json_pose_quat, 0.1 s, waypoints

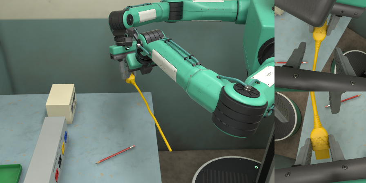R 594 169 1070, -17 24 -96, 82 57 -1, 33. L 557 217 1113, 32 -47 -82, -82 -57 1, 58. Camera 380 1184 1709, 15 -81 -57, -98 -18 0
{"right": {"position": [0.594, 0.169, 1.070], "rotation": [0.133, -0.456, -0.877, -0.066], "gripper": 0.033}, "left": {"position": [0.557, 0.217, 1.113], "rotation": [0.141, 0.846, -0.443, 0.262], "gripper": 0.058}}

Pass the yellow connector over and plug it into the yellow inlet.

{"right": {"rotation": [0.133, -0.457, -0.877, -0.066], "gripper": 0.000}, "left": {"position": [0.576, 0.195, 1.068]}}
